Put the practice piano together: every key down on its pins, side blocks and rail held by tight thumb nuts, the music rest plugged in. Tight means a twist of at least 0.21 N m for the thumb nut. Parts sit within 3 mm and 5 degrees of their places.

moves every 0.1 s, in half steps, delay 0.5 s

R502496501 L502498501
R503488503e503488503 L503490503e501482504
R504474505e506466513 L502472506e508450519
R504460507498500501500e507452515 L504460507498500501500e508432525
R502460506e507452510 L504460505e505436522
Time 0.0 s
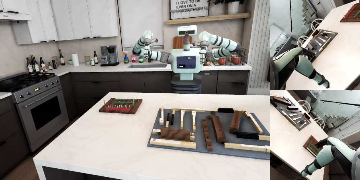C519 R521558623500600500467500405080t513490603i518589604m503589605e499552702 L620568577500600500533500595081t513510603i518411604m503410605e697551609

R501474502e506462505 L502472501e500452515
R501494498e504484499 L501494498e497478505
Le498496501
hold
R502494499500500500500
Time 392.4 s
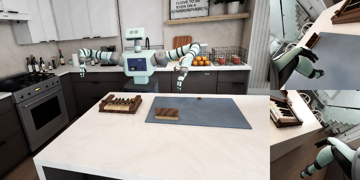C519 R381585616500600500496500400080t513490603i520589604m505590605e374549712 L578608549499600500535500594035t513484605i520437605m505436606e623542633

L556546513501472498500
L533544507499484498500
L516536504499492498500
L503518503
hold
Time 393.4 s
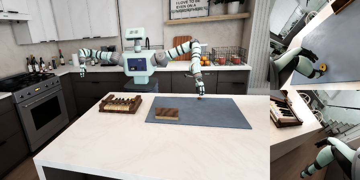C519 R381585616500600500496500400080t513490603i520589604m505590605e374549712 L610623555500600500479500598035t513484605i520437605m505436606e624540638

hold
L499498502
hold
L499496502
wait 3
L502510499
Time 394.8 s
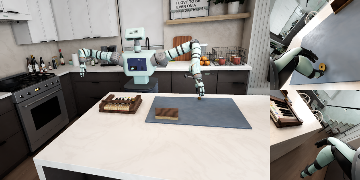C519 R380585616500600500496500400080t513490603i520589604m505590605e374549712 L610626555500600500480500598035t513484605i520437605m505436606e624541637

hold
hold
hold
Lt500494500i500505500m500506500
hold
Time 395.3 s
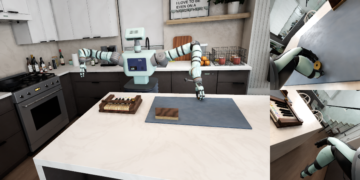C519 R381585616500600500496500400080t513490603i520589604m505590605e374549712 L610632555500600500480500598035t513484605i520437605m505436606e624544634

Lt500494500i500506500
Lt499494500i500506500m500506500
Lt499495500i500506500m500506500
Lt500499499i500502499m500501499
Lt500494498i499502499m500502498
Lt501490497i499503499m500504498
Lt501487497i499504499m500505498
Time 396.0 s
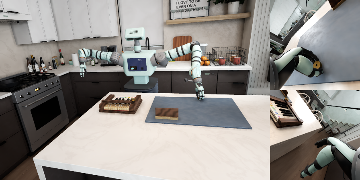C519 R381585616500600500496500400080t513490603i520589604m505590605e374549712 L610632555500600500480500598024t513479605i520443606m505442606e624544634

Li499505499m500506498
hold
hold
L501486502
L501476502
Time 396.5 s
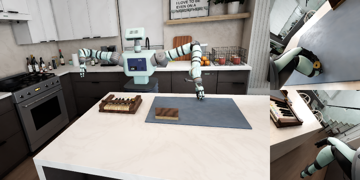C519 R381585616500600500496500400080t513490603i520589604m505590605e374549712 L610632555500600500480500598021t513477604i520445605m505443605e624544634

L501466502
L501460502
L499464502
L501468502
L501480502
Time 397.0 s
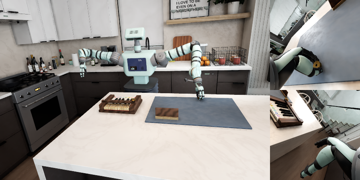C519 R381585616500600500496500400080t513490603i520589604m505590605e374549712 L610631555500600500480500598020t513477604i520445605m505443605e624543635

hold
hold
hold
L494480502
L486464502500502500500
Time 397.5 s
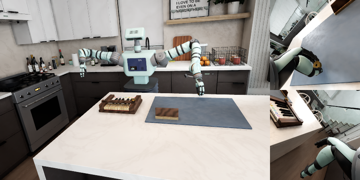C519 R381585616500600500496500400080t513490603i520589604m505590605e374549712 L610622555500600500480500598020t513477604i520445605m505443605e624539638

L467454501500504500500
L448452499500508500500
L427458499501510502500
L410466498501512502500
L401476496500514500500
